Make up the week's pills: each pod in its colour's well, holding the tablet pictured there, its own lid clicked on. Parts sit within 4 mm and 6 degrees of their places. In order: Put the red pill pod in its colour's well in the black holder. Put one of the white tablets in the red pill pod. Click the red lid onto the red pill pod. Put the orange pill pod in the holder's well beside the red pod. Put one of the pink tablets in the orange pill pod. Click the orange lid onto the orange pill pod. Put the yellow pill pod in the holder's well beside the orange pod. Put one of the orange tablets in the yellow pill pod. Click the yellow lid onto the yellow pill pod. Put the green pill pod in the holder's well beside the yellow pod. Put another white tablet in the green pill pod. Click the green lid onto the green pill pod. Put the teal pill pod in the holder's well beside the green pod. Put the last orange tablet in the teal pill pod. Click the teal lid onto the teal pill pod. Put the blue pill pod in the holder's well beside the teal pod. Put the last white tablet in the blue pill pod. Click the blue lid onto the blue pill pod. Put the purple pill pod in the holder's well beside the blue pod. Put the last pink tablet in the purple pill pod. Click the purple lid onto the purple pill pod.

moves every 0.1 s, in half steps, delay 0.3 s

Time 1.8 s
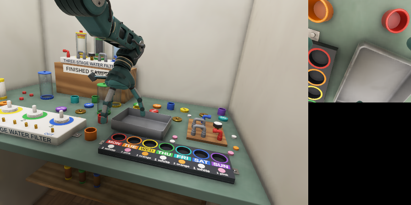C518 R478559402500600500540500592148t500416653i573542653m427542653e463476362

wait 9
R501500502
R506498513508496497500
R512496526516488494500
R513500527520468494500
R515506526522448493500
R511508512519428492500
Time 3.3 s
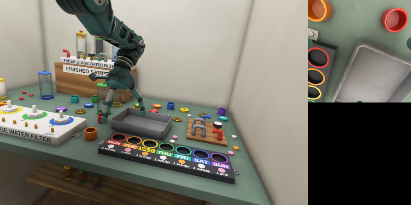C518 R479559404501600502539497592148t500416653i573542653m427542653e463476361

R503506498512414492500
R492498484504408492500
R483488475499408491500t500503500i498499500m502499500
R474482464496408491500t500508500i493496500m507496500
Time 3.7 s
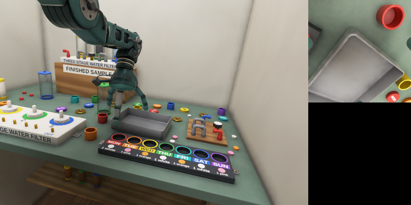C518 R482559409501598518503482598148t500416653i573542653m427542653e459485356

R467478455493408490500t500512500i490494500m510494500
R464474442491408489500t500510500i490494500m510494500
R462470432488408489500t500508500i491495500m509495500
R462464422489408491500t500505500i491495500m509495500
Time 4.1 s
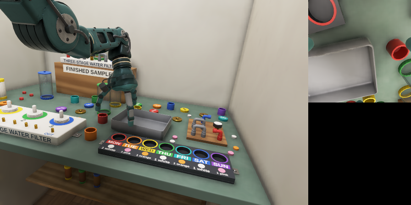C518 R478557404495598517439483577145t500419653i570540653m430540653e452497344

R466460417492408491500t500505500i491495500m509495500
R471464421493414493500t500506500i491495500m509495500
R475470430496424493500t500507500i491495500m509495500
R482478452497442495500t500508500i490494500m510494500
